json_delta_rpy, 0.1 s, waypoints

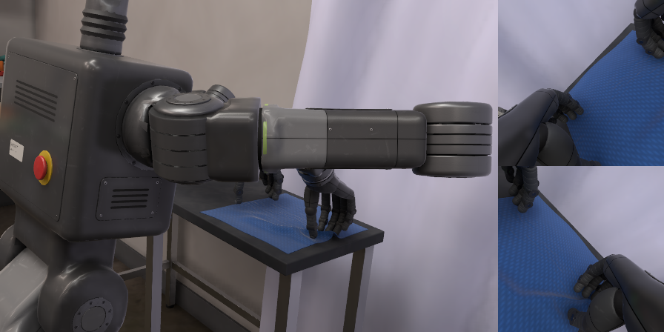R 449 -121 15, 0 0 -100, 98 20 0, 24, tips 15 28 124, 21 66 125, 4 66 125, -13 66 122, -28 69 109. L 453 65 26, 1 0 -100, -98 22 -1, 72, tips 15 -3 124, 21 -90 126, 4 -90 126, -13 -91 121, -28 -92 108. Base. Camera -380 -809 445, 65 71 -28, 75 -66 7

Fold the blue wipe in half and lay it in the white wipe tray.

{"right": {"position": {"x": -0.1, "y": -0.2, "z": -0.7}, "rotation": {"roll": 0.1, "pitch": 0.1, "yaw": 0.4}, "grip": 0.28, "thumb": {"thumb_x": -0.8, "thumb_y": -2.8, "thumb_z": 0.4}, "index": {"index_x": -0.4, "index_y": 0.9, "index_z": 0.4}, "middle": {"middle_x": 0.0, "middle_y": 0.1, "middle_z": 0.0}, "ring": {"ring_x": 0.0, "ring_y": 0.2, "ring_z": 0.1}, "little": {"little_x": 0.1, "little_y": 0.2, "little_z": 0.0}}, "left": {"position": {"x": 0.9, "y": -0.1, "z": -3.1}, "rotation": {"roll": 0.2, "pitch": 0.6, "yaw": 0.1}, "thumb": {"thumb_x": 0.1, "thumb_y": -1.0, "thumb_z": 0.0}, "index": {"index_x": 0.0, "index_y": -0.2, "index_z": 0.0}, "middle": {"middle_x": 0.1, "middle_y": -0.2, "middle_z": 0.0}, "ring": {"ring_x": 0.1, "ring_y": 0.5, "ring_z": 0.2}, "little": {"little_x": 0.1, "little_y": -0.1, "little_z": 0.3}}, "base": {"forward": 0.1, "left": 0.2, "turn_left": 0.0}}
